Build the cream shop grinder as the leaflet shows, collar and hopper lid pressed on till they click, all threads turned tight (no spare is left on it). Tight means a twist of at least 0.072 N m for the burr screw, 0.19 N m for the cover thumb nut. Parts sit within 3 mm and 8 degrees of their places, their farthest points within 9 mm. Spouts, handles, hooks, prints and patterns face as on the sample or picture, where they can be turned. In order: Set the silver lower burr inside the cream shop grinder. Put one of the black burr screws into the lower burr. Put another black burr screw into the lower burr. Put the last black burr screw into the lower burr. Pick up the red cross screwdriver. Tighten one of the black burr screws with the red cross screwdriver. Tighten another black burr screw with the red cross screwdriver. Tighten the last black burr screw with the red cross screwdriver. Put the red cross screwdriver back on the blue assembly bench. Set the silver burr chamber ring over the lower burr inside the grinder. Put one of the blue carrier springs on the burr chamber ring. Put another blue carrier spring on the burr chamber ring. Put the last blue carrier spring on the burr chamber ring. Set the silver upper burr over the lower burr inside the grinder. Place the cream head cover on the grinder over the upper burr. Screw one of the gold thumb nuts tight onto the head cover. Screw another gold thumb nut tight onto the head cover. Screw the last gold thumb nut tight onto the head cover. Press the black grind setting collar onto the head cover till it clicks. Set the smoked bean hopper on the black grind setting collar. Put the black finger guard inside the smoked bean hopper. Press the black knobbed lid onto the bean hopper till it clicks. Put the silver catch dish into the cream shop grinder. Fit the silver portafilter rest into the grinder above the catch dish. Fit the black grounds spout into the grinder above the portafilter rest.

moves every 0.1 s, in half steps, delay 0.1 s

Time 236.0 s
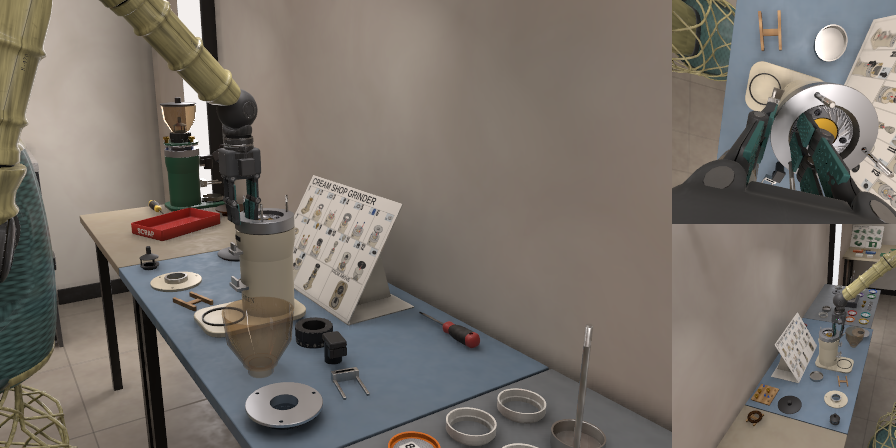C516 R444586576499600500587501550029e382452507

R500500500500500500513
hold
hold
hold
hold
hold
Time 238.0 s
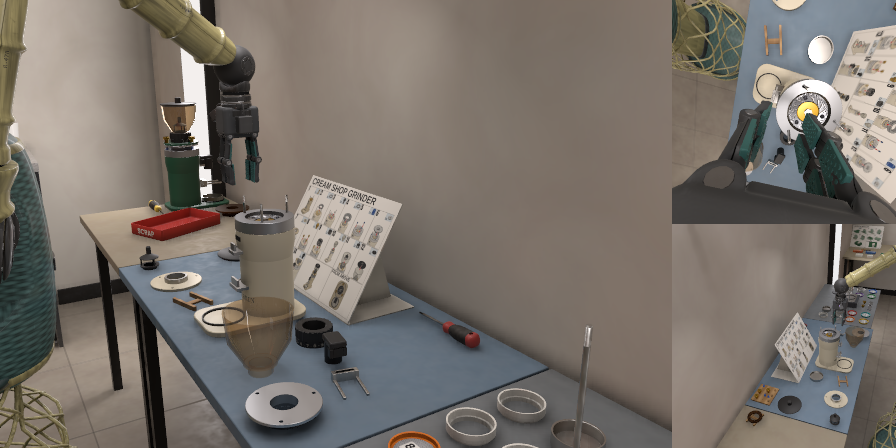C516 R444562576499600500587501550042e377449493

hold
hold
R500502497
hold
Re504492504
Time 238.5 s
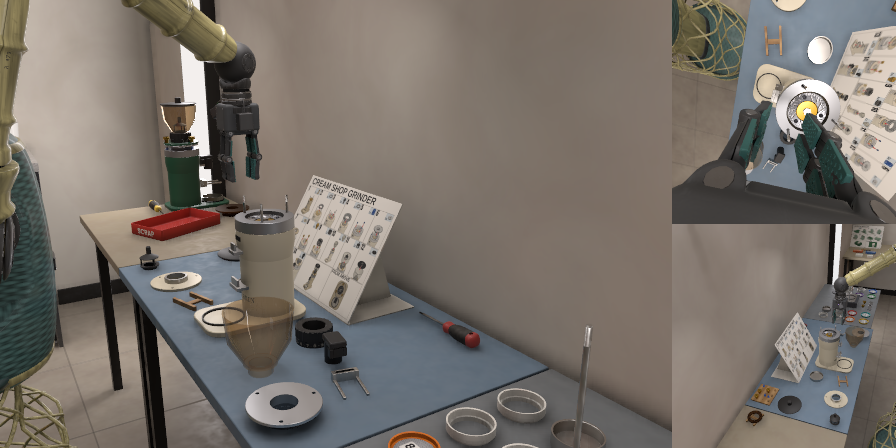C516 R444562576499600500587501550042e378449492

R499500501e507484507
Re510478509
Re510474512
R500502500e512470514
Re515468513
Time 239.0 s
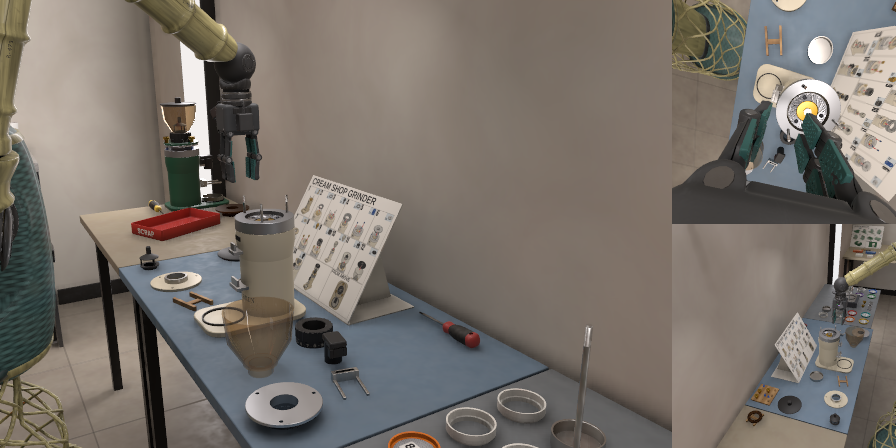C516 R444562576499600500587501550042e380445494

Re516466515
Re515466516
R499500501e515466516
Re515468516
Re515470516
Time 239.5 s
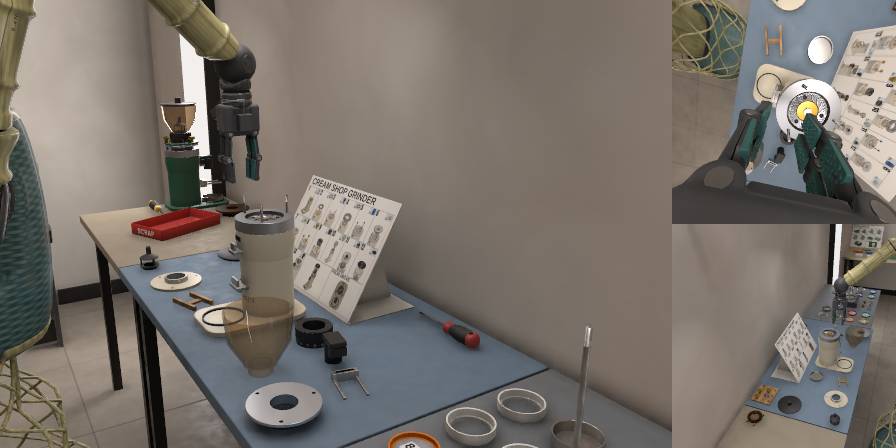C516 R444562576499600500587501550042e384435499

Re512474514
R500498500e509480511
Re509484508
hold
hold
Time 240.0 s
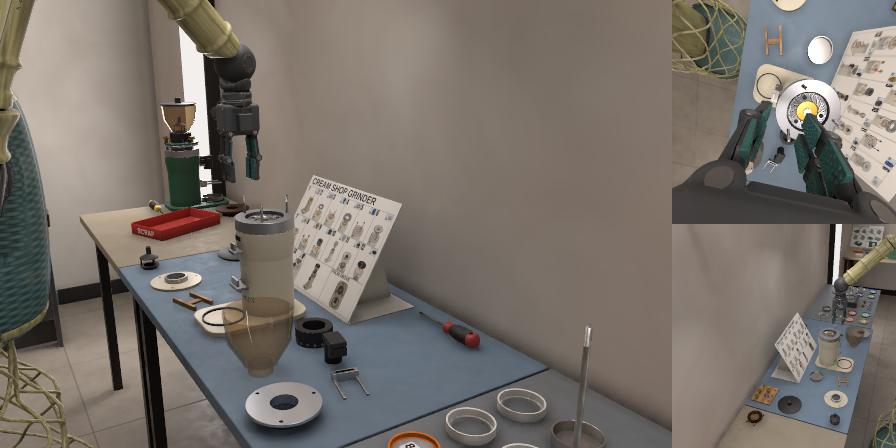C516 R444562576499600500587501550042e387429502

hold
hold
hold
hold
B500500502
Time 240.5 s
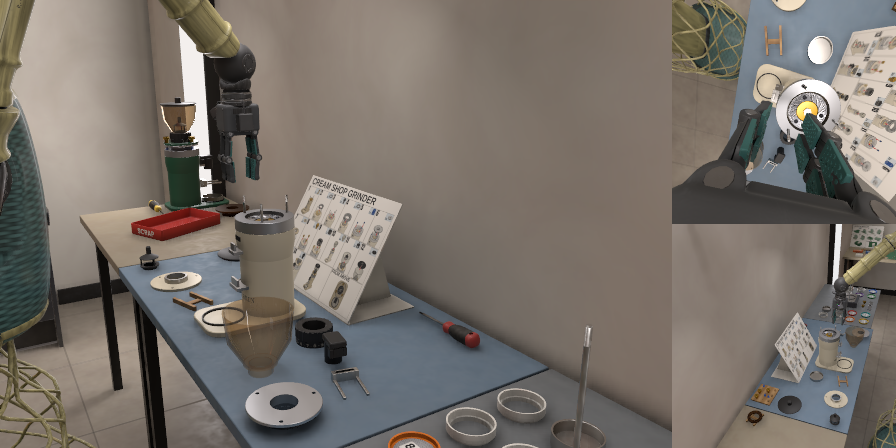C516 R444562576499600500587501550042e387429502

B500500511
B500500526
R499498504 B500500542
B500500555
R499500504 B500500563
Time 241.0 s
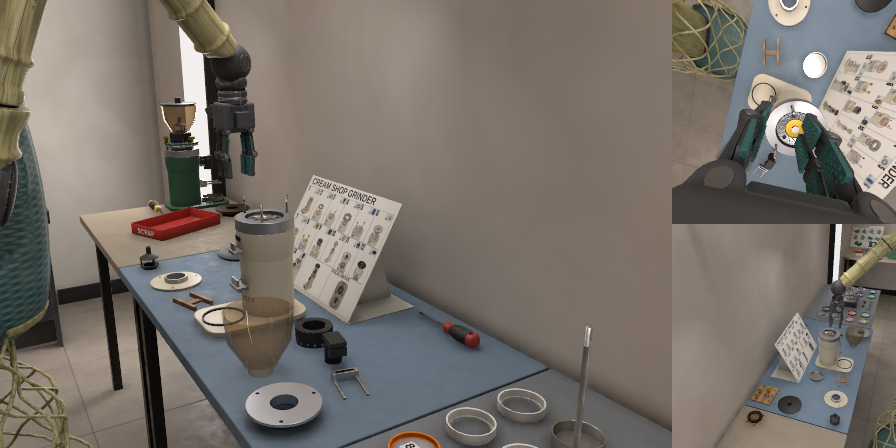C516 R441562587499600500583501556042e389429508

B500500567
R499500501500498500500 B500500566
B500500562
B500500552
B500500540
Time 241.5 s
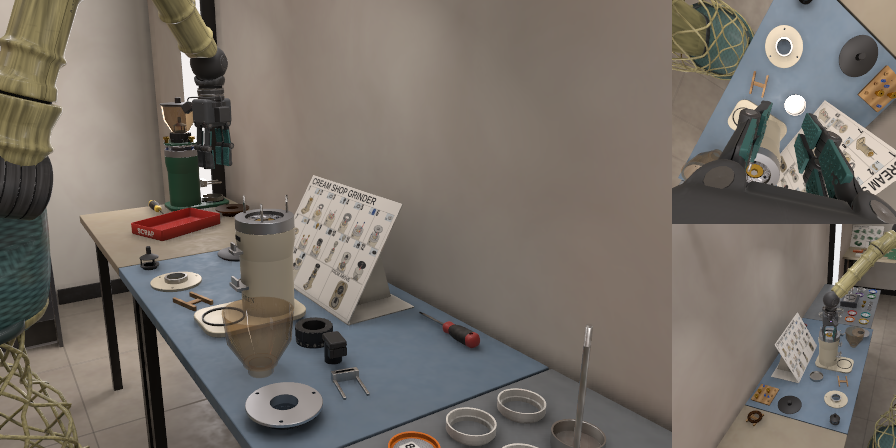C516 R420562622499600499564501577042e392429531

R500498497 B500500524
hold
R501500496500502500500
R503500497
hold
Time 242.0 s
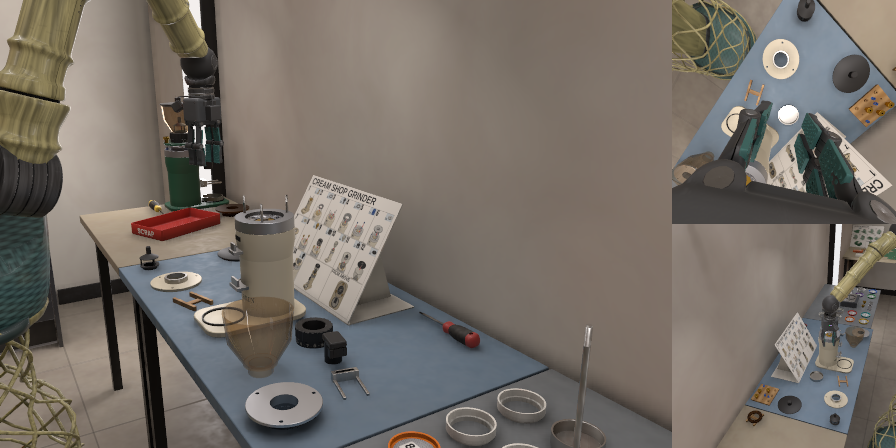C516 R414562628499600499560501580042e391429538

hold
hold
R509506511
R521516524499502499497
R537528542497502497500
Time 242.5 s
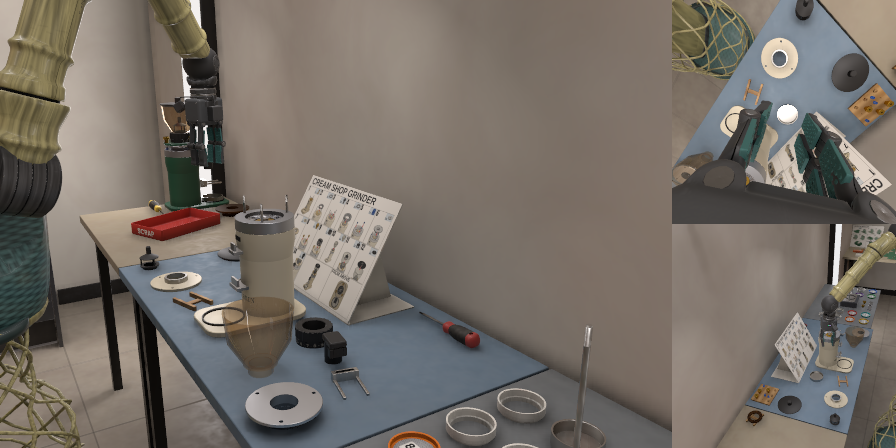C516 R416563630500600499560501580042e392429539

R551536557496502496496e525530571
R560540565497504494500e529538581
R561542569497504494497e528542582
R561544569497504494500
R561544569497504494500
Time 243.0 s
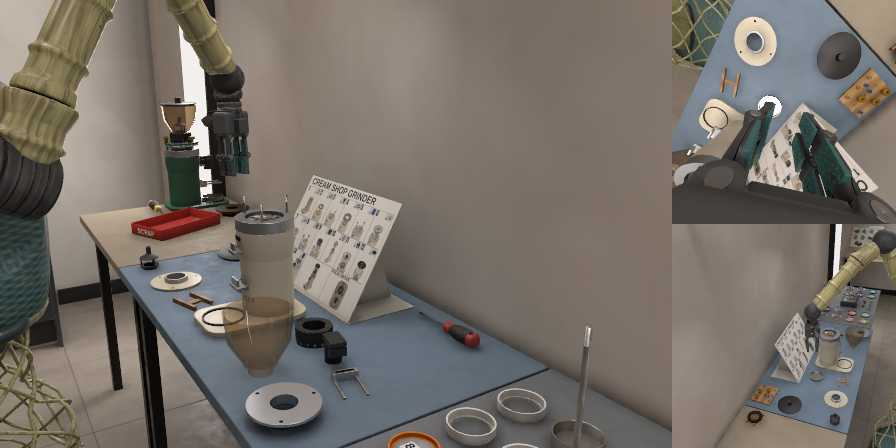C516 R431573646503600495563502578035e399438559

R564544572497502494500
R564544572497502494496e529560572
R563544571498504493500e532562569
R563542571498504493500
R561544569497504494497
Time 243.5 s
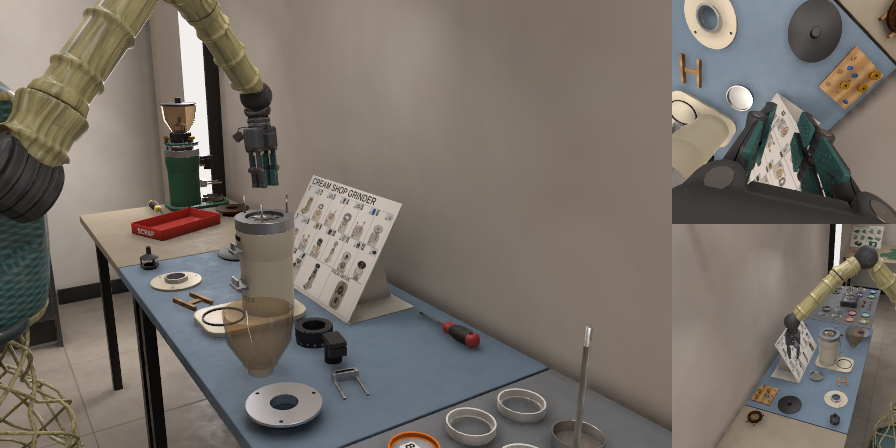C516 R447585664507599491565502576031e406454580

R560550568498504496495
R555558561500502494500
R551568554500502494500e524580557
R545576549498502496500e527586554
R542582546498502496497e524588551
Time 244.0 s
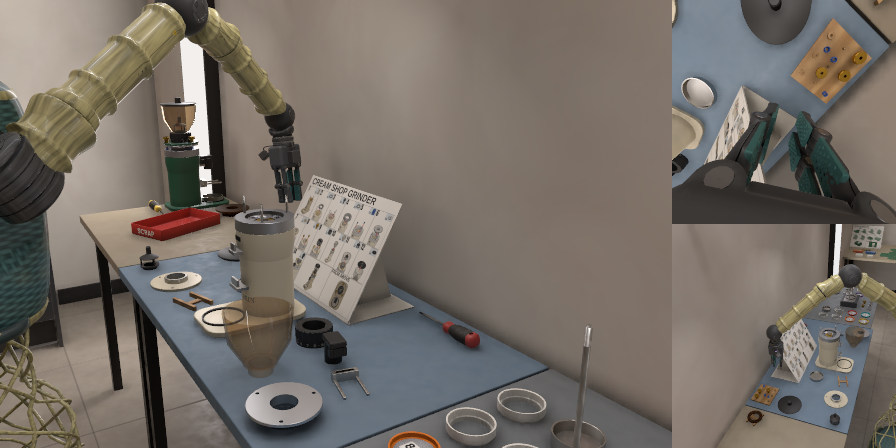C516 R463600682510599488567502574026e414476598

R539584546500502494500e521592549
R538582545500502494500
R539580543498502496500
R537574539498502496500
R527558530
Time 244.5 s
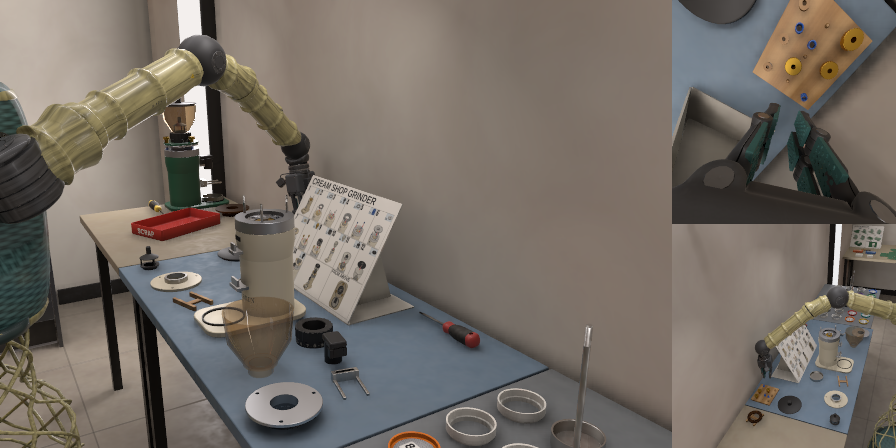C516 R475625695513598485569502572023e420503612

R518536519501500496497
R509514508
R500502503
hold
hold
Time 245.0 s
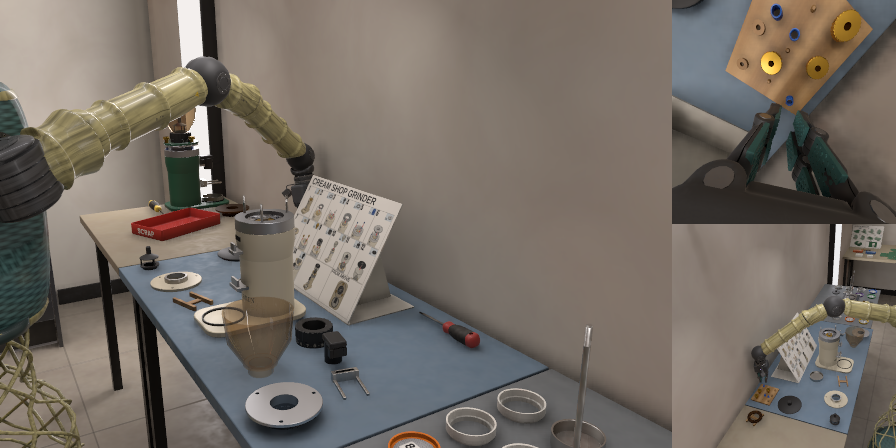C516 R478632699515598485570501572020e421515616

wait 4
R499498501
hold
hold
hold
R500506500
R500512500
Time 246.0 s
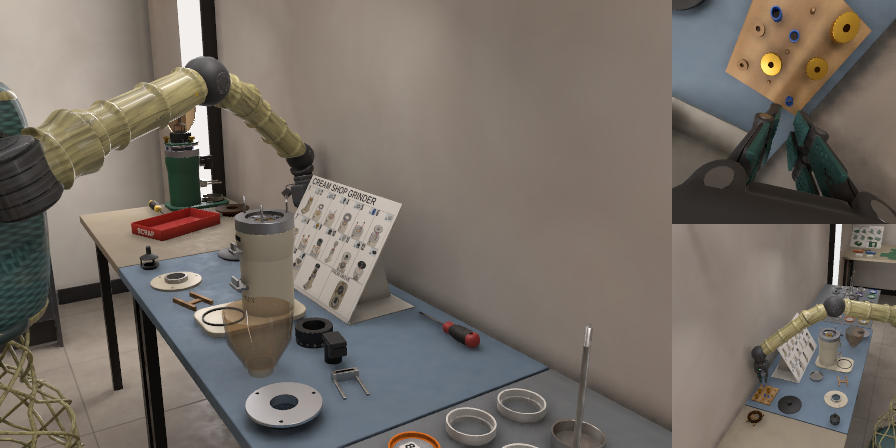C516 R478632699515598485570500572020e421515616

R500520500
R501526499
R501528499
R500524500
R500516500
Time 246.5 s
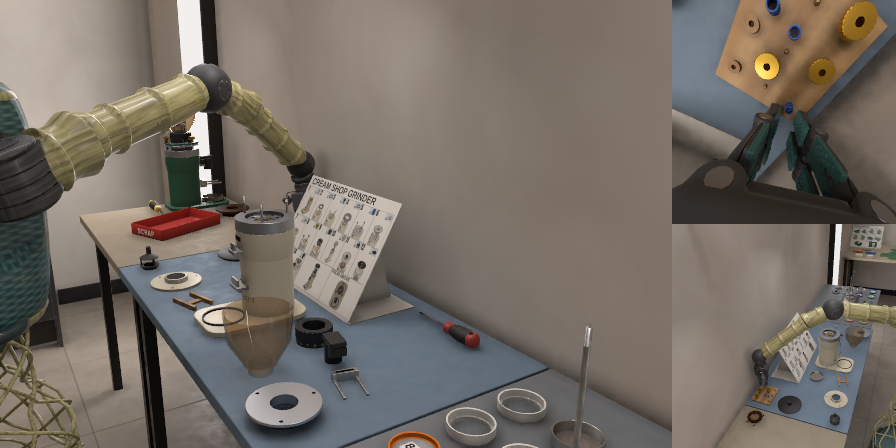C516 R479638699515598485570501572020e421519617

R500510500
hold
hold
R500498500501500501487
hold
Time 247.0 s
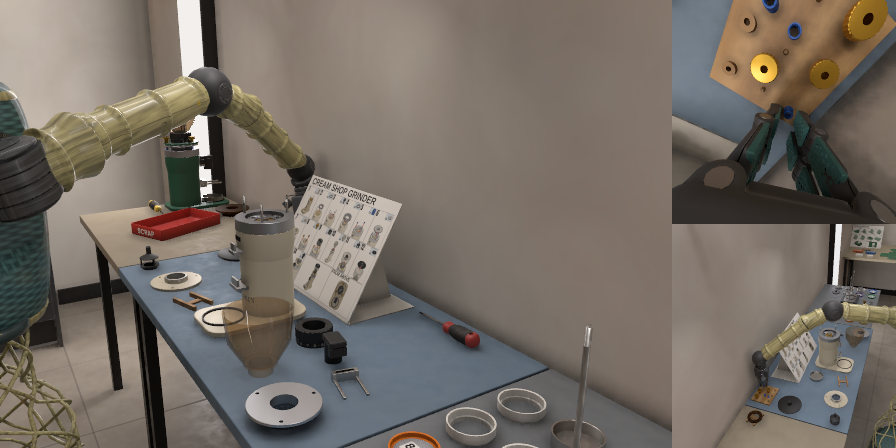C516 R479640699515598485570501572019e421521617

hold
hold
hold
hold
R500494500
R500486500
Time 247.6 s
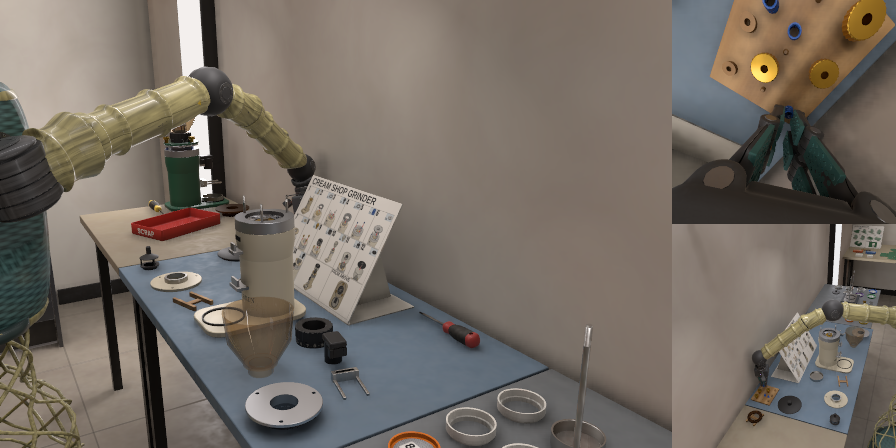C516 R479640699514598486570501572011e422520617

R500472500e504482493
R499462499
R499466499
R497474500
R499488501
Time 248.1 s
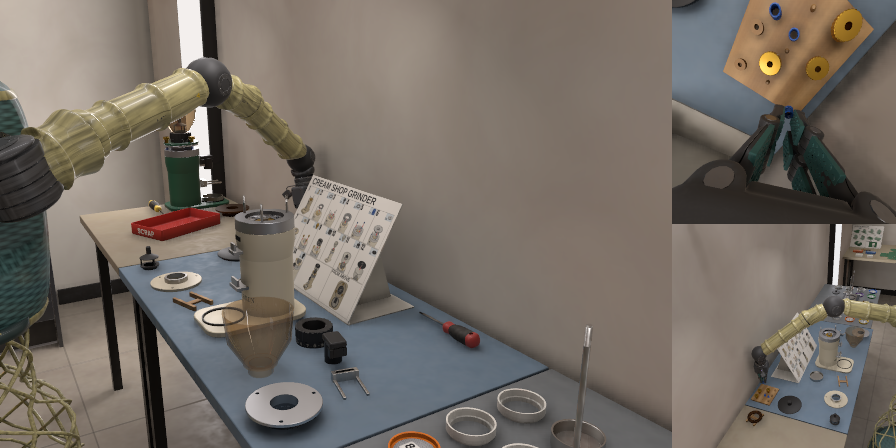C516 R479632699514598486569500572011e422515615

R500496500
hold
hold
R490488493500502500500
R477474484500504500500
R459450471500506500500
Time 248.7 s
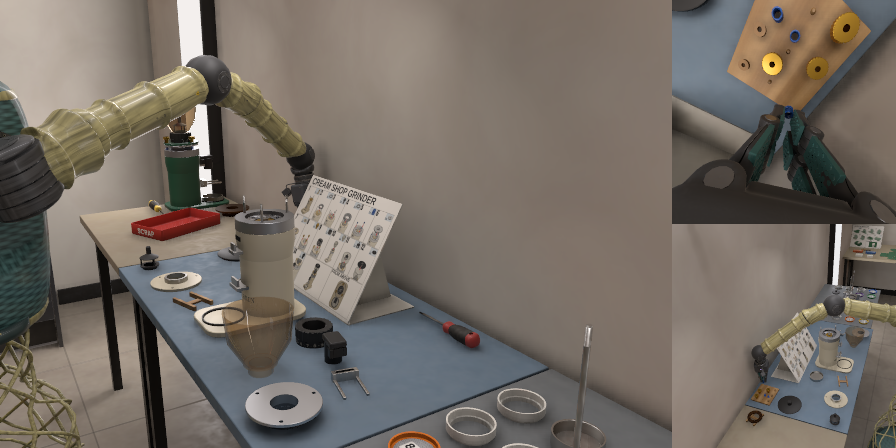C516 R478631699514598486570501572011e421513615

R444436457500510500500
R441426449500512500500e466396466
R441424443499512501500
R445424439497512503500
R447424436499512501500
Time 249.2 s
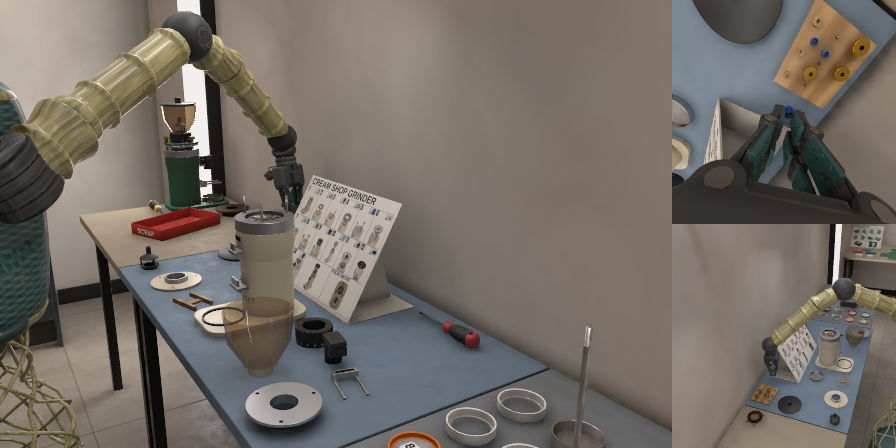C516 R464614687514598485576499565011e412487608

R454426431500514503500
R460428425500516503500e472416442
R466434418499516501500e474422439
R472442412499516501500
R476448408499518501500
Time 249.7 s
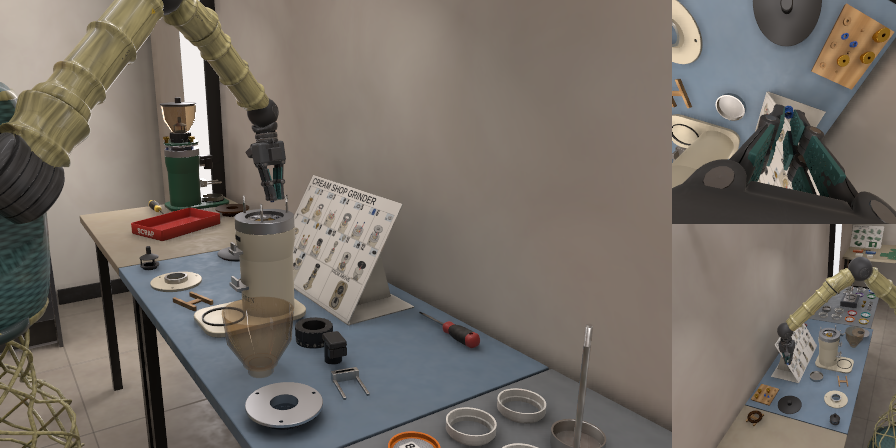C516 R452594667511598484584499554011e401462593

R484452402499518501500
R492452398497518503500e484442429
R501452398497518503500e489446425
R506454398499518501500e487450426
R509454398499518501500e485454427
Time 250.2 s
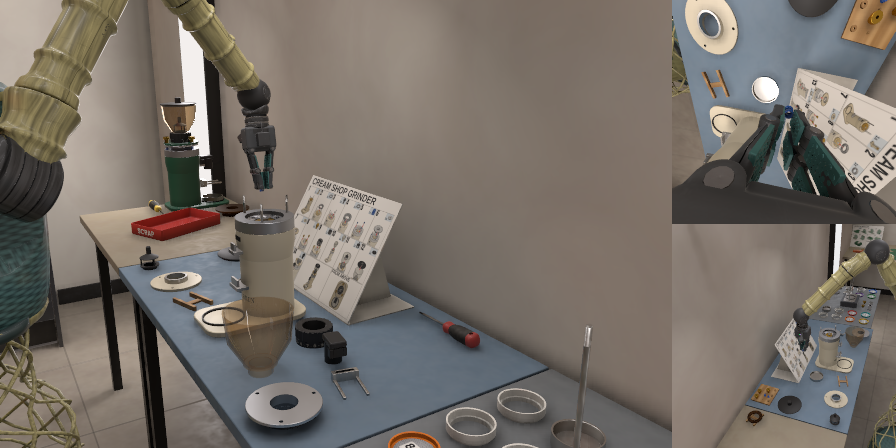C516 R449581640507598483592500540011e395445574

R512454400499518501500e484458429
R517454402497518500500e484462429
R518456400497516500500e485466430
R518462397497516500500e484468431
R518474394497518500500e487474437
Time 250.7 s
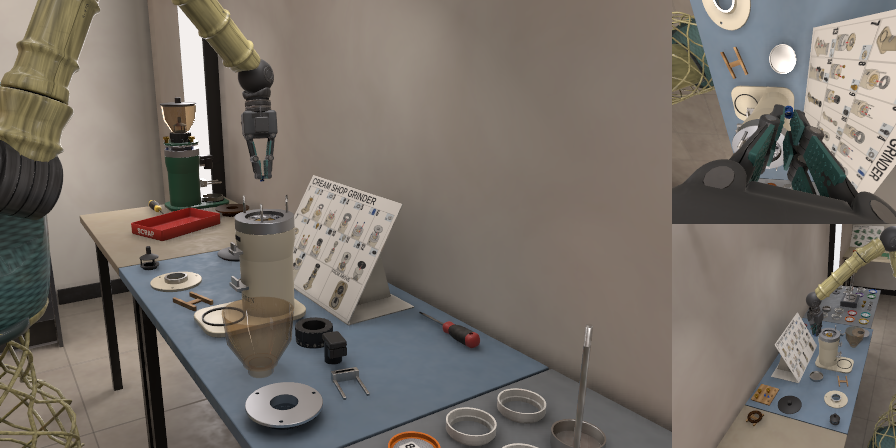C516 R452569615504598482597501526011e390433553

R517484392497520500500e489480441
R515494392497520500500e489482447
R510500390497518500500e488484451
R503506395497518500500e488488457
R500508402497518500500e488490462
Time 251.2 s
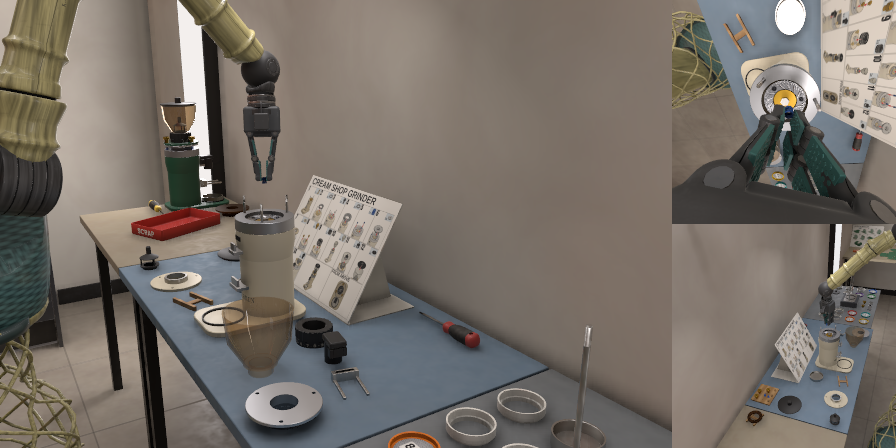C516 R456565582500598481600501507011e388427536

R498508425497514500500e490492475
R496506453497508500500e492494488
R498504479
hold
hold
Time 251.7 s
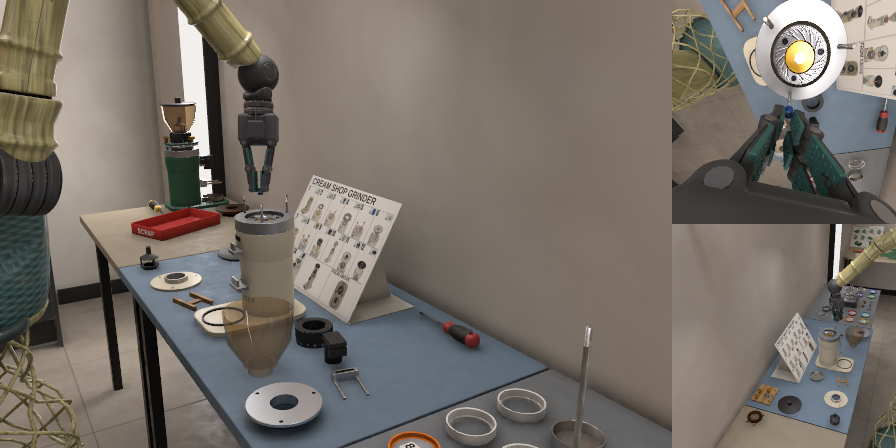C516 R456567565498598480600501496011e385425529

hold
hold
R500504500
R500508500
R500514500
R500518500
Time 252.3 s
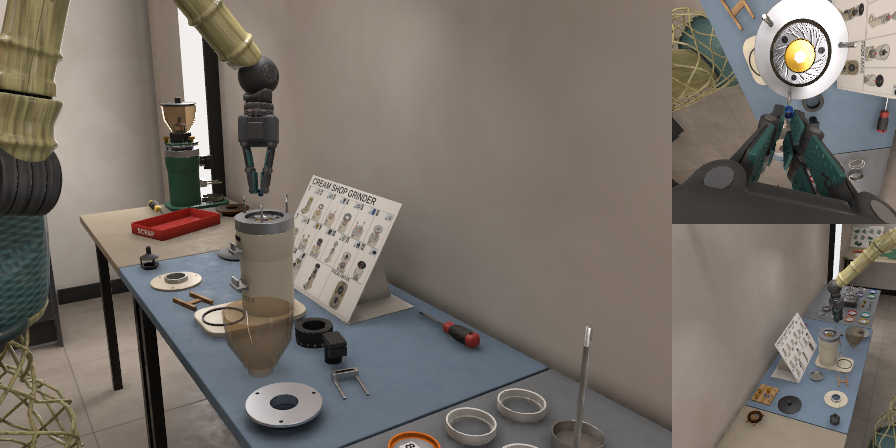C516 R456567565498598479600501496011e386426530

R499520499
R499520499
R500522500
R499524501e516506509
R499530501e519508512
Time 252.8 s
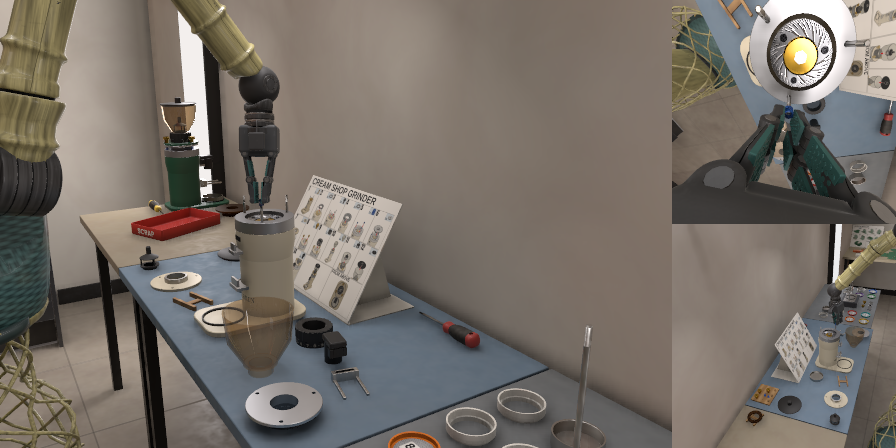C516 R456573565498598479600501496011e389427533

R500534500e521510516
R500528500e518508516
R500522500e515506513
R497514500e509504508
R499508501
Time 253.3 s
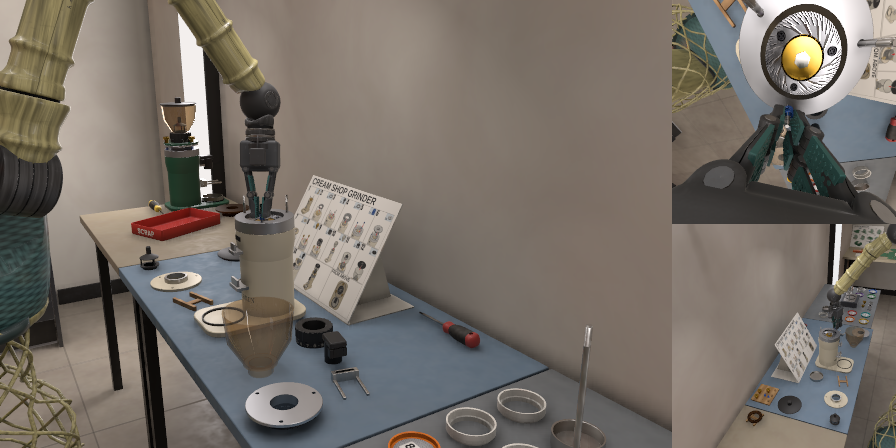C516 R456581565498598479600501496011e394429537

hold
R500502500
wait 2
R500502500500502500510
R500502500500502500509
hold
